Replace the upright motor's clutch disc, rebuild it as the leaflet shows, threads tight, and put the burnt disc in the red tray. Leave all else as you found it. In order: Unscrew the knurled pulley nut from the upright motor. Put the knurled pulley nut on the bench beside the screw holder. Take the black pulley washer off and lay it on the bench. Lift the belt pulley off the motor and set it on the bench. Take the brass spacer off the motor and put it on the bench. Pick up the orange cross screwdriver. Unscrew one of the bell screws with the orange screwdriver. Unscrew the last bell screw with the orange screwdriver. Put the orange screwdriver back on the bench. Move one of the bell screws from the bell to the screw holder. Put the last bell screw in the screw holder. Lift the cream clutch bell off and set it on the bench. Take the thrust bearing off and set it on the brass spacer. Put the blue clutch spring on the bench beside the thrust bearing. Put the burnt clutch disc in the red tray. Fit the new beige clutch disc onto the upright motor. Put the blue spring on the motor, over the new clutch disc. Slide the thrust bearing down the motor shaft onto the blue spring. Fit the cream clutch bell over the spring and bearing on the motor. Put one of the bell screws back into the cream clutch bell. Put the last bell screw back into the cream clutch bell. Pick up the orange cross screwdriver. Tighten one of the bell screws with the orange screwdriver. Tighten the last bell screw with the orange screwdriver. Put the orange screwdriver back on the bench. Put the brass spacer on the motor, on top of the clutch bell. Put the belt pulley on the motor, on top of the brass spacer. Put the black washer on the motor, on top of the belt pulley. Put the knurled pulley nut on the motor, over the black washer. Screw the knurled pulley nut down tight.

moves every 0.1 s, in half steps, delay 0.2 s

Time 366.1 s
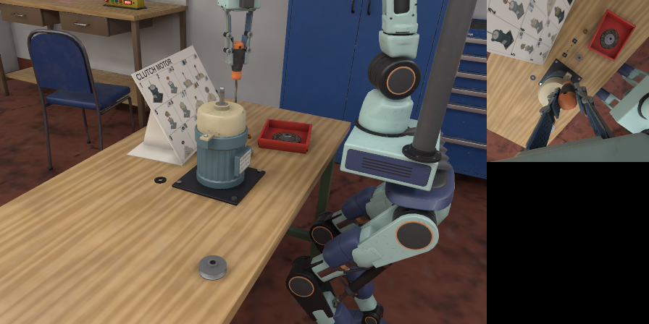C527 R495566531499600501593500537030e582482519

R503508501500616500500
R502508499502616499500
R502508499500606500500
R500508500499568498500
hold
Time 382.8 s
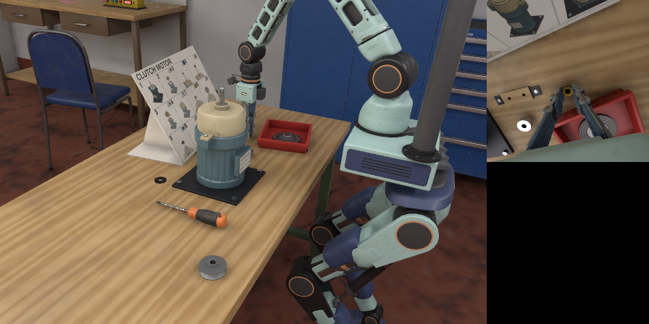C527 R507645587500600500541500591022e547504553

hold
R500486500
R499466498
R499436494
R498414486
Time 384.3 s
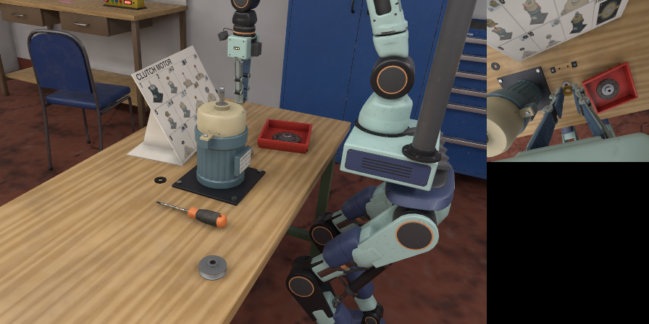C527 R499601557500600500541500591022e568486530

R477440416
R477438416
R475438416
R475440416
R478440417
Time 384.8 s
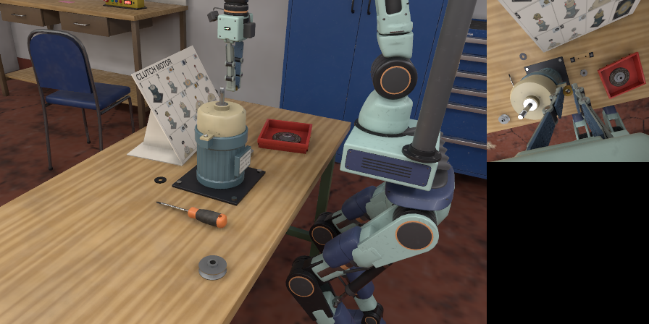C527 R493584534500600500541500591022e574484523

R478444422
R481460434
R485482450
R492506470
R496522487
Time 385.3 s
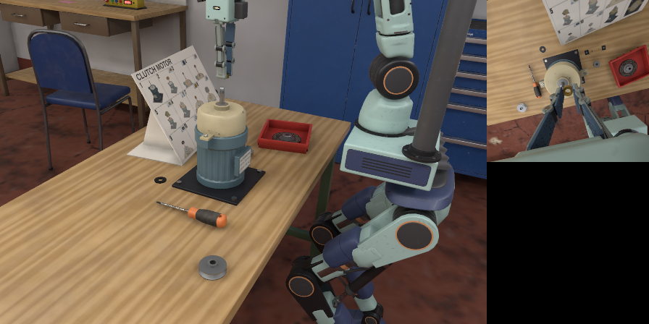C527 R488570514500600500541500591022e574484519

R499518498
R500506500
hold
hold
R498508501
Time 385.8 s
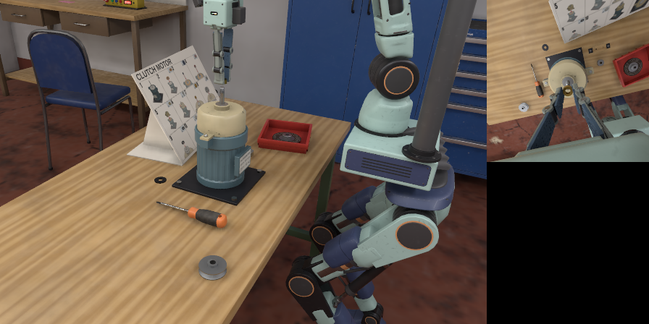C527 R487573511500600500541500591022e572484519

R498514501
R500516500
R500514500
R500514500
R500512500
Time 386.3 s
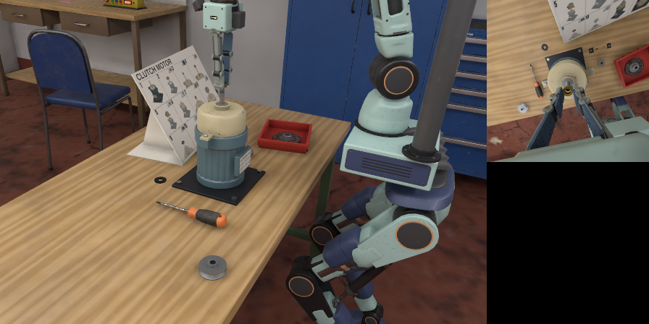C527 R487575511500600500541500591022e572484519

hold
R500502500
hold
hold
R500510500
R500524500
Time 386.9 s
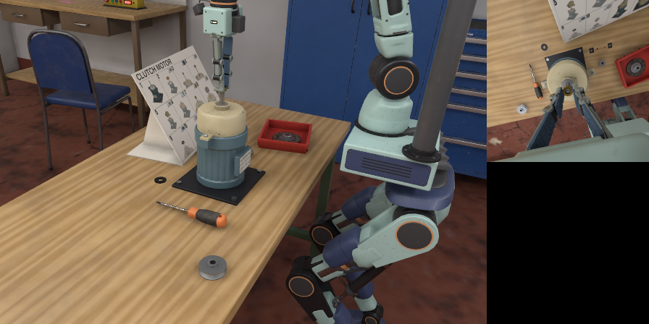C527 R487578511500600500541500591022e571484519

R500538500
R500542500
R500534500
R500522500
hold
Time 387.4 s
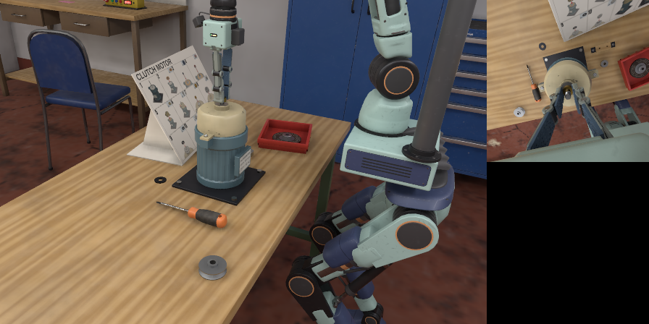C527 R487586511500600500541500591022e569485519

hold
R500506500500500500516
hold
hold
hold
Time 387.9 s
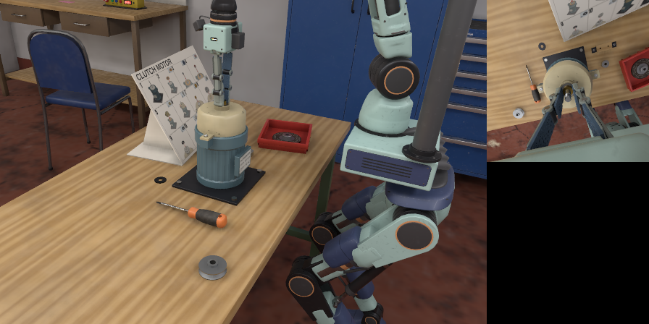C527 R487587511500600500541500591026e568485519

R501502502
R501488502
R500466500
R499432498
R500412496
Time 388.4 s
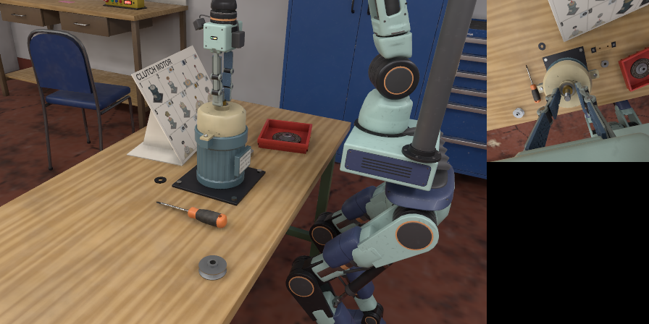C527 R487585511500600500541500591038e569485519

R499428480
R500460458499500498536
R499502429
R500536411502500499500
R499552405
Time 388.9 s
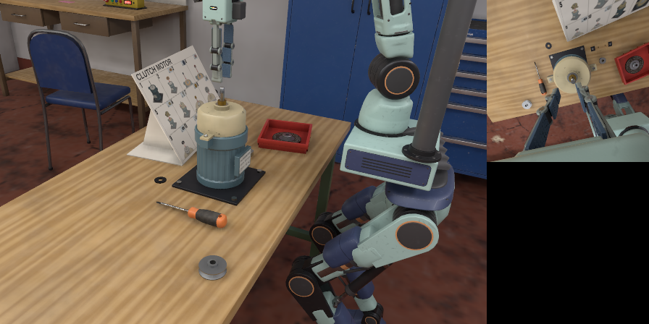C527 R487569505500600499541501591043e573484518

R500556402
R500556402
R501556400
R500556402
R500558402
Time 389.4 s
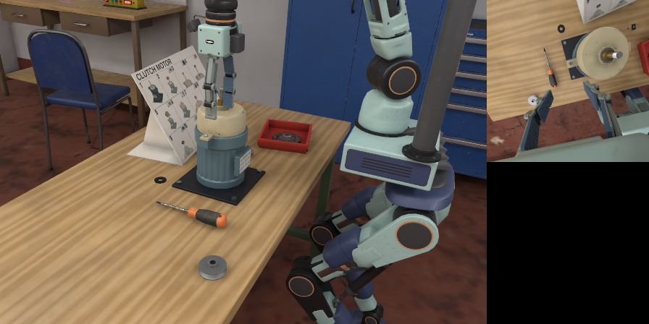C527 R487584479500600501541499591074e565487512

R500556402
R500556402
R498556403
R500556402
R501554404
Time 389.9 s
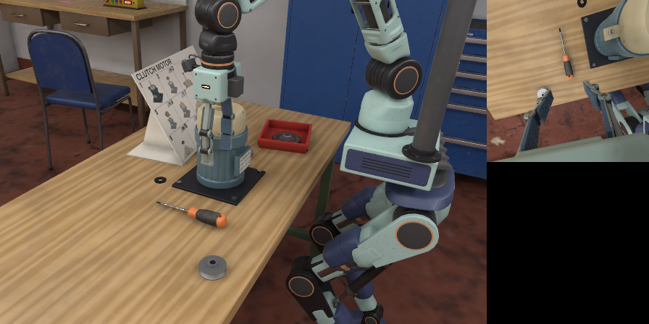C527 R487599452500600501541499591074e553494501

R501556404
R500564407
R499570414
R498580436
R499590456
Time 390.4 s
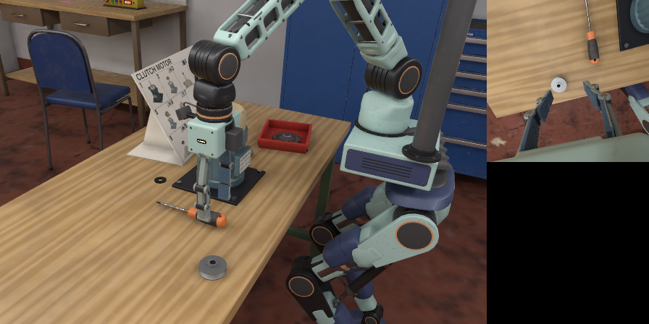C527 R487616426501600501541499591074e543507484

R499576480
R497546495
R500522500
hold
hold
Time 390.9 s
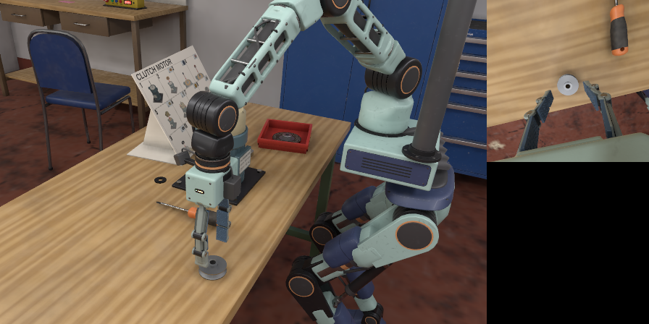C527 R487634418500600501541499591074e537520474

hold
R498514501
R498530501
R501542502
R501544502
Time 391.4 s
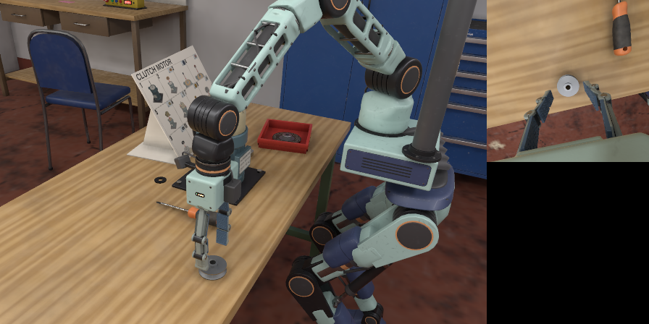C527 R487636418500600500541500591074e537520474

R500532500
R500518500
hold
R500502500
R500500500500500500460
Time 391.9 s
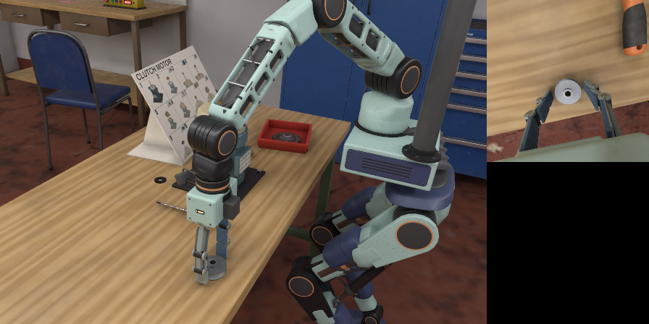C527 R487644418500600500541500591074e535525472

R500500500500500500460
R500498500500500500460
R500500500500500500460
R500500500500500500460
R500500500500500500490
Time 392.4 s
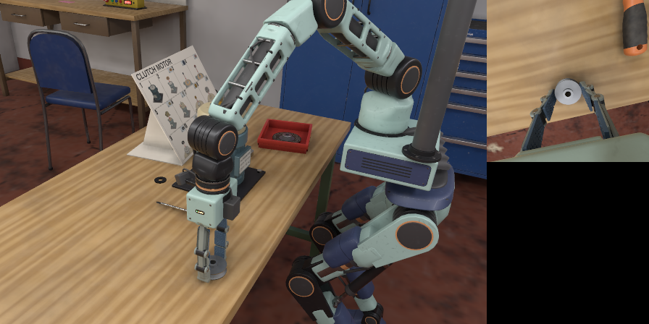C527 R487644418500600500541500591057e535525472

R500500500500500500490
R500500500500500500490
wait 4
R500484500
R501464502
R501436511
R499414525
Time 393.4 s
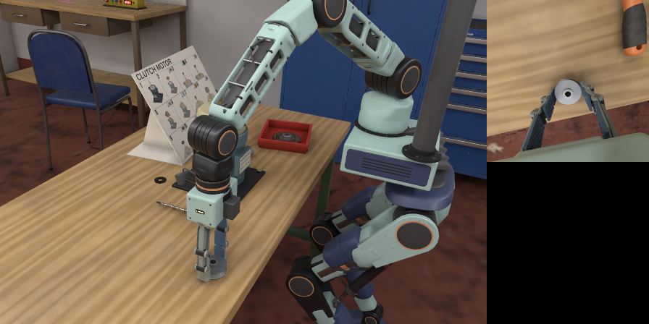C527 R487643418500600500541500591057e535524472

R500408547
R500416564
R500428578
R501434586
R501438590
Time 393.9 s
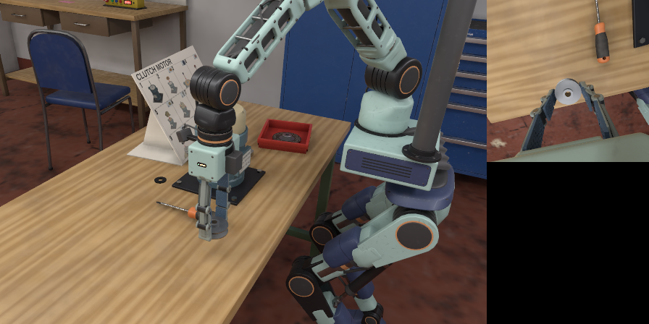C527 R487622427499600500541501591057e541510482

R500438587
R500438589
R501436590
R500438589
R500438587
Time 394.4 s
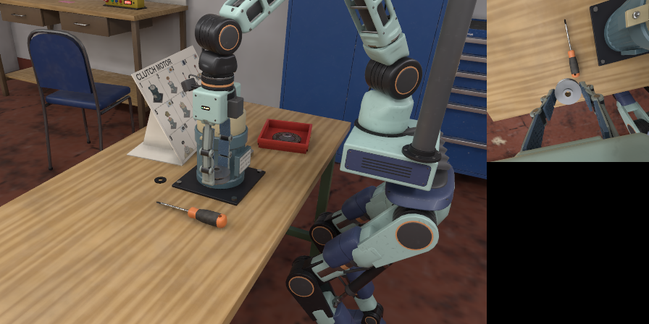C527 R487605451500600500541501591057e551496498

R499438589
R499436591
R500438589
R500440587
R500438589
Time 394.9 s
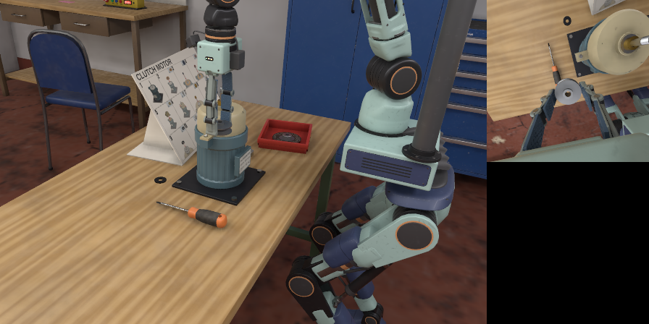C527 R487587476500600500541501591057e562488510

R500438589
R500440587
R500446582
R502474568
R500504551500500500500
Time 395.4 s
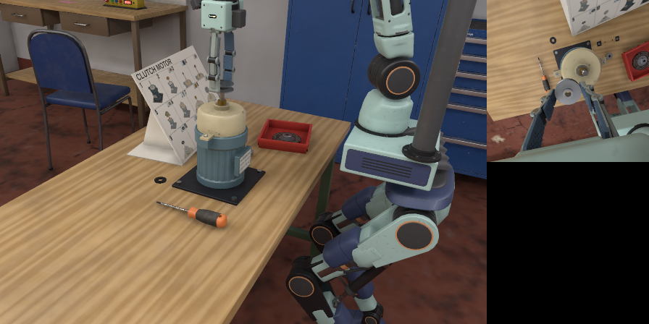C527 R487571500500600500541500591057e572484517

R498528528
R499532512
R501522502
hold
hold
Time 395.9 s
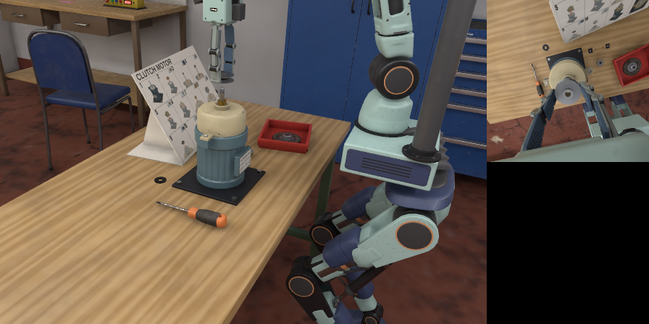C527 R487572511500600500541500591057e572484519

hold
R499508498
R499518498
R499522498
R498516501
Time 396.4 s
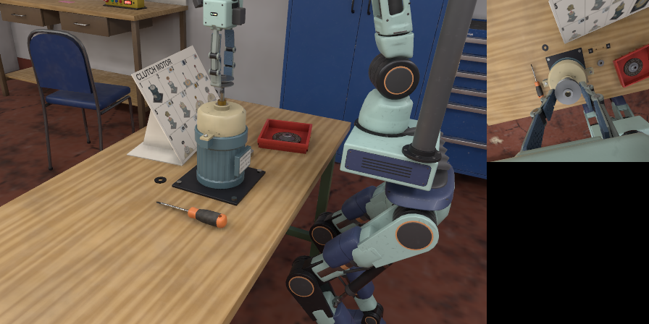C527 R487574511500600500541500591057e572484519

R500510500
hold
hold
hold
R500508500
R500518500
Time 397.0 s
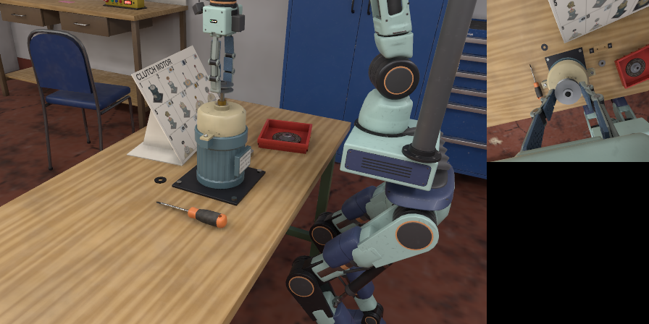C527 R487577511500600500541500591057e571484519

R500526500
R500530500
R500536500
R500538500
R500514500
